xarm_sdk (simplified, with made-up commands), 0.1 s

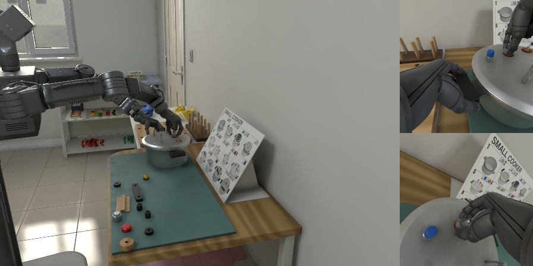R 662 -70 135, 0 0 -100, 79 -62 0, 21, tips 14 22 105, 22 54 106, 6 56 106, -8 33 50, -18 33 46. L 611 55 90, 0 -64 -77, -100 -1 1, 61, tips 13 -10 105, 18 -83 105, 3 -84 106, -11 -79 102, -23 -79 90. Base. Camera 185 -1386 624, 40 86 -33, 91 -42 0
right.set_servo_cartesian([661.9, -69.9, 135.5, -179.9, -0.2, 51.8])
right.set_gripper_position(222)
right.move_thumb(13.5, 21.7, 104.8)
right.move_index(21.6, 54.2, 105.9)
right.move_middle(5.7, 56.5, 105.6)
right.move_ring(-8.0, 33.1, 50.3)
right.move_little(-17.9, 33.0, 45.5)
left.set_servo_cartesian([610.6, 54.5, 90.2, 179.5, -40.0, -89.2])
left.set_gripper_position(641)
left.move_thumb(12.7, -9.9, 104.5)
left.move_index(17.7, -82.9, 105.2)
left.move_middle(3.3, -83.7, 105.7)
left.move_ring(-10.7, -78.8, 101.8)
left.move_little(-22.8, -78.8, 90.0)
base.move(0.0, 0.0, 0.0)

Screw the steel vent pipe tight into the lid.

right.set_servo_cartesian([662.1, -70.2, 140.8, -179.9, -0.1, 84.3])
right.set_gripper_position(418)
right.move_thumb(13.0, 12.7, 104.2)
right.move_index(21.7, 67.3, 104.8)
right.move_middle(5.7, 67.6, 104.5)
right.move_ring(-8.0, 33.1, 52.3)
right.move_little(-17.9, 33.0, 46.5)
left.set_servo_cartesian([610.2, 54.2, 90.7, 179.6, -40.0, -89.2])
left.set_gripper_position(483)
left.move_thumb(11.7, -14.2, 104.5)
left.move_index(17.6, -79.3, 106.2)
left.move_middle(3.3, -83.2, 106.2)
left.move_ring(-10.4, -78.1, 102.0)
left.move_little(-22.7, -78.9, 89.9)
base.move(0.0, 0.2, 0.0)
